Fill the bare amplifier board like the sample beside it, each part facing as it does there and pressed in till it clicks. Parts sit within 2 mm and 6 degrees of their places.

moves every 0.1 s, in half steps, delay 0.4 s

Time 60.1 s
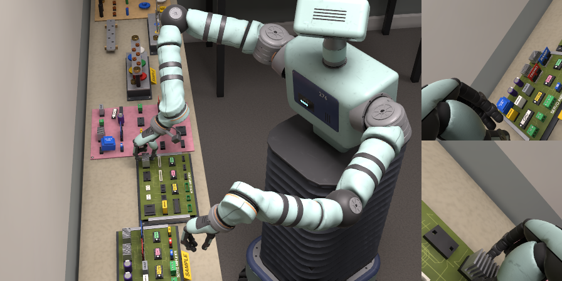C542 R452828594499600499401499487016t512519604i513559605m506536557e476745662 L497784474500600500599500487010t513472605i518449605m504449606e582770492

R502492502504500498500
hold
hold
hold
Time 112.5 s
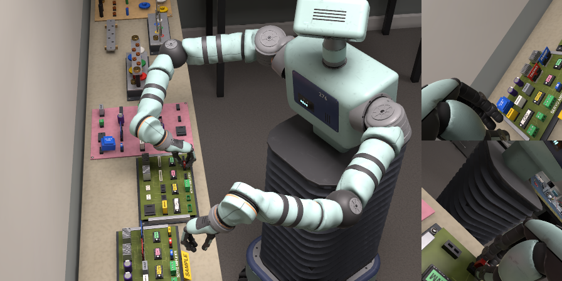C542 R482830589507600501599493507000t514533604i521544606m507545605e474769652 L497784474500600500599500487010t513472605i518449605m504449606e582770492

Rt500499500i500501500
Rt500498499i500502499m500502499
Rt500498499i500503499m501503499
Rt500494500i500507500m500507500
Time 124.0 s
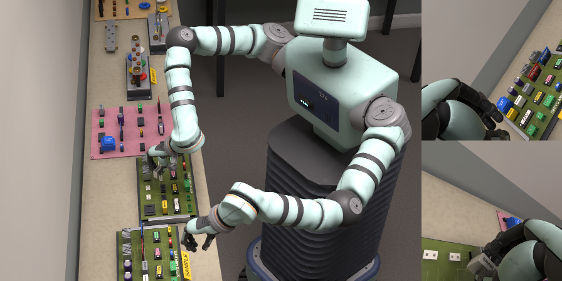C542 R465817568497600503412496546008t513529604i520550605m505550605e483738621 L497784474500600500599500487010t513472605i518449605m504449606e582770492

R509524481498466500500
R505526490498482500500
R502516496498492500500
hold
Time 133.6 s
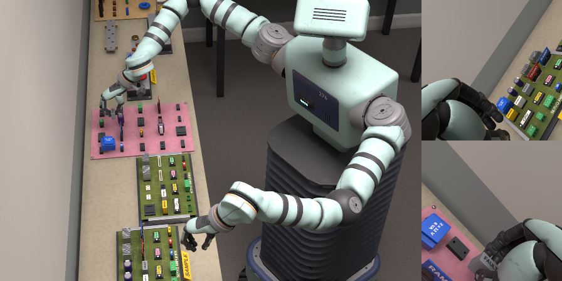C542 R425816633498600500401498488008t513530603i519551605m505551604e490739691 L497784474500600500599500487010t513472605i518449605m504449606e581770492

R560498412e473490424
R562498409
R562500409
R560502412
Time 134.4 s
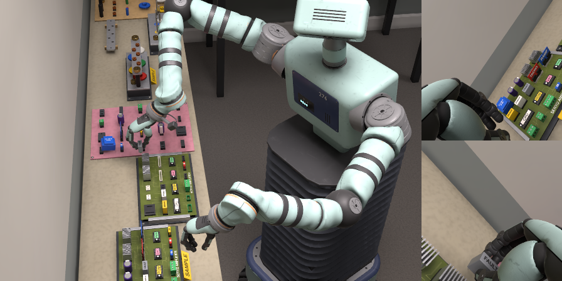C542 R449816596497600500401497488008t513530603i519551605m505551604e479736665 L497784474500600500599500487010t513472605i518449605m504449606e582770492

R542522443
R526526464
R513524481
R508514493t500510496m500495498
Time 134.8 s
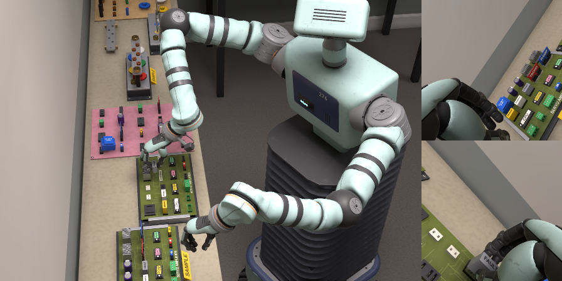C542 R461818576496600500401496488008t513530603i519551605m505551604e477737644 L497784474500600500599500487010t513472605i518449605m504449606e582770492

hold
hold
hold
R500496502500500502500
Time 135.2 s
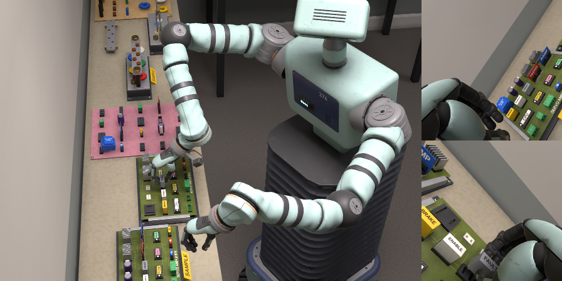C542 R467825567496600500401496488008t513530603i519551605m505551604e478741632 L497784474500600500599500487010t513472605i518449605m504449606e582770492

R500498502
R500504504498500502500
R500508506496498504500
R500508506
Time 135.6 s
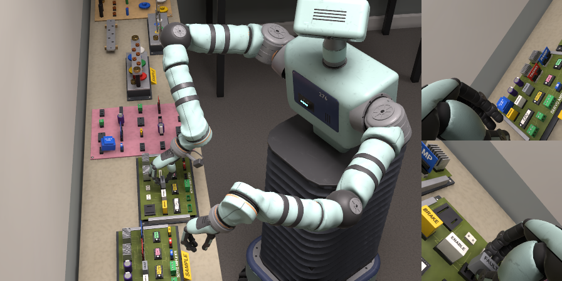C542 R468825567496600500401496488008t513530603i519551605m505551604e478742632 L497784474500600500599500487010t513472605i518449605m504449606e582770492

R500508504
R500506502
R502504502
hold
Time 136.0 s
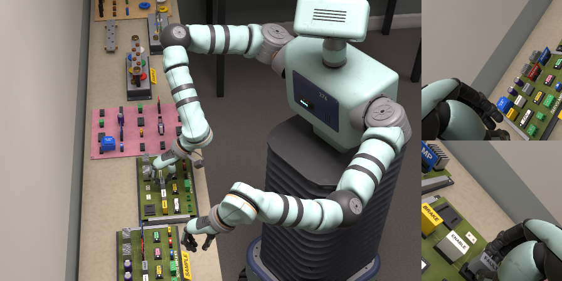C542 R467827567494600498401493487008t513530603i519551605m505551604e478743632 L497784474500600500599500487010t513472605i518449605m504449606e582770492

hold
R500498502
R500494502500500502500
R502494502498500500500
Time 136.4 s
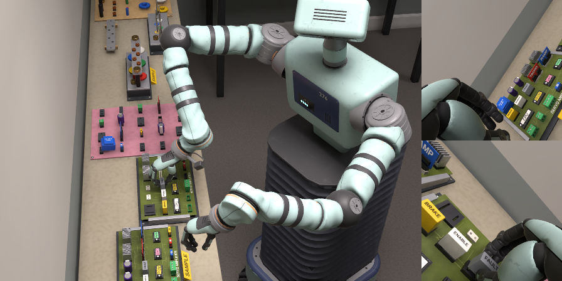C542 R467828567493600498401493487008t513530603i519551605m505551604e478744632 L497784474500600500599500487010t513472605i518449605m504449606e582770492

R502496502498502498500
R502500504
R502504504
hold
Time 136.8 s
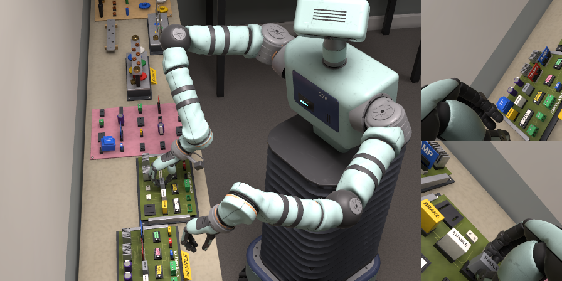C542 R467828567493600498401493487008t513530603i519551605m505551604e478743632 L497784474500600500599500487010t513472605i518449605m504449606e582770492

hold
hold
Rt502519493i499490497m499490496
R502502502t504529485i498484494m499484492
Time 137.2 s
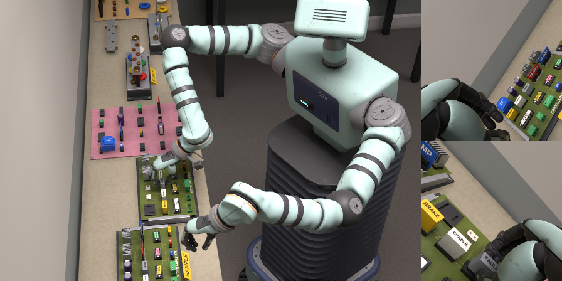C542 R467828567494600497401493488008t513530603i519551604m505551604e478744632 L497784474500600500599500487010t513472605i518449605m504449606e582770492

R502504502t504530484
R502508502t504530483i497483493m498483491
R502512502
R500514502m496483491
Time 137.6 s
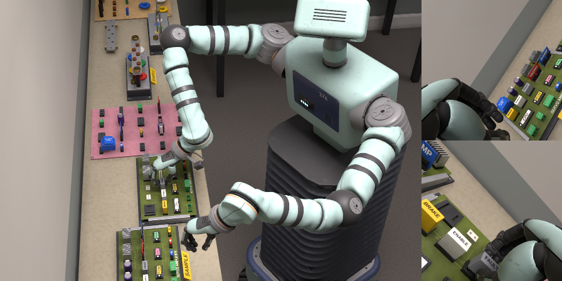C542 R467828567494600497401493488007t513531603i520551605m505551604e478744632 L497784474500600500599500487010t513472605i518449605m504449606e582770492

R500518502
R500522502
R500524504t505530483i497483492m502484492
R500522506
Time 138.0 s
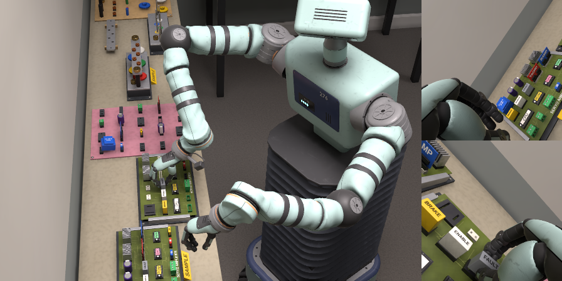C542 R467828567493600497401493488006t513531603i521550605m509551604e478744632 L497784474500600500599500487010t513472605i518449605m504449606e582770492

R500522506
hold
hold
R500508502
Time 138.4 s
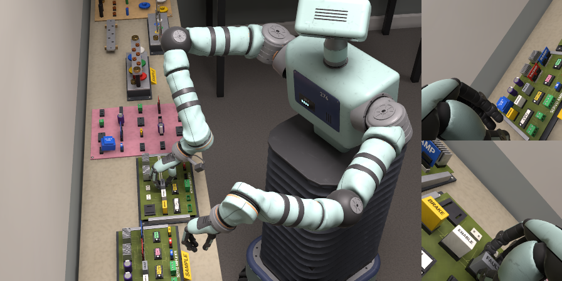C542 R467830567493600497401493488006t512531603i521550605m501550603e478745631 L497784474500600500599500487010t513472605i518449605m504449606e581770492

R500498504t503524489i495488496m504488495
R500498504t501509497i498496499m502496499
Rt499500500i501500500m499500500
R502500502t500499500i502501500m497501500
Rt500499499i501502499m498502499
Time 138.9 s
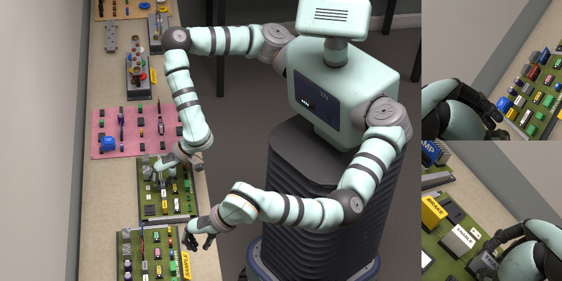C542 R467830567493600497401493488006t513531603i523550604m500550603e478745631 L497784474500600500599500487010t513472605i518449605m504449606e581770492

Rt500498499i500502499m499502499
Rt500496500i500504500m499504500
Rt500496500
R500492504t500498502i497499501m503502501
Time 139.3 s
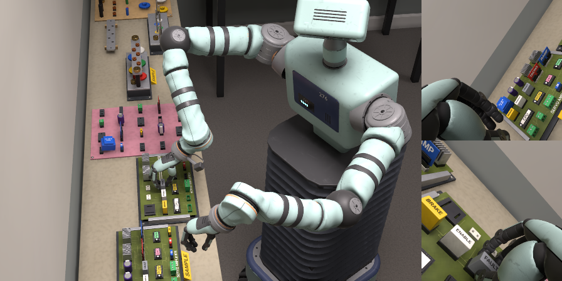C542 R467829567494600497401494488010t513529603i523551605m501551604e478745631 L497784474500600500599500487010t513472605i518449605m504449606e582770492

R497470508t500501502i496497501m506499502
R491450519m505498501
R471456548500500498500i499498500m503496500
R451472578t501508498i499495499m501497499
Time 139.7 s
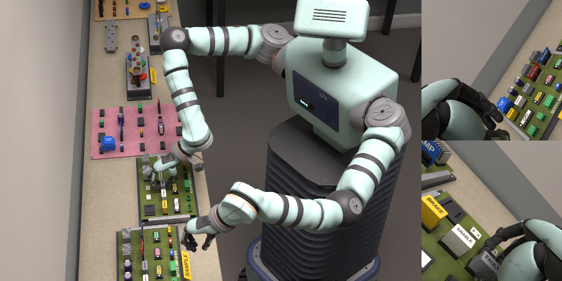C542 R467830567494600497401494488015t513526603i524554604m500554604e478745631 L497784474500600500599500487010t513472605i518449605m504449606e582770492

R444484592502500498500t500501500i500499500m500498500
R442490594502500498500
R442494594502500498500
R444496592502500498500i500501500
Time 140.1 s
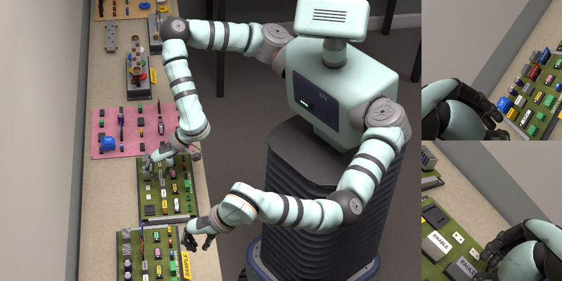C542 R464822572494600497401494488014t513526605i520552606m505554605e477740639 L497784474500600500599500487010t513472605i518449605m504449606e582770492

R444498592502500498500
R442498592502500498500
R444498592
R446498588502500500500
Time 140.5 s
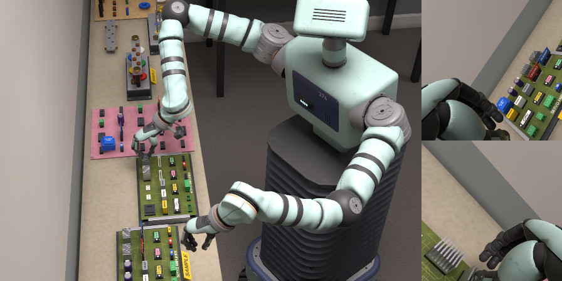C542 R451820593496600498401496488011t513528605i520551605m505552605e478738661 L497784474500600500599500487010t513472605i518449605m504449606e582770492

R451498578502500498500
R460498565e514498525
R471500550
R480500535
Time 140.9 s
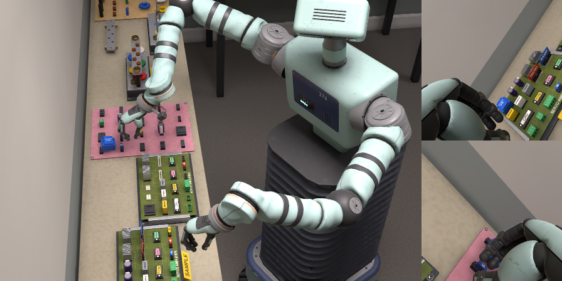C542 R439820613498600499401498487012t513527605i520551605m505552605e483739679 L497784474500600500599500487010t513472605i518449605m504449606e582770492

R491500517
R498498506
hold
hold
